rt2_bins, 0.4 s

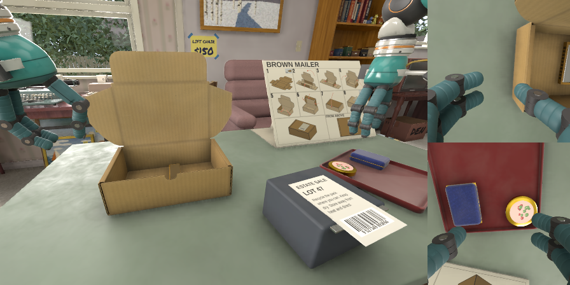R 495 -479 120, -1 0 -100, -30 95 0, 69, tips 0 -44 145, 12 42 147, -12 43 147. L 548 153 140, 18 -17 -97, -2 -99 17, 32, tips 0 25 145, 12 -24 146, -12 -24 147. Base. Camera 193 -24 250, 89 -24 -39, -26 -97 0

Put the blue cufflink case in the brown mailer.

0 119 79 129 128 128 138 114 128 128 128 128 128 128 128 128 128 128 128 128 128 128 128 190 128 128 128 128 128 128 128 128 128 128 128 128
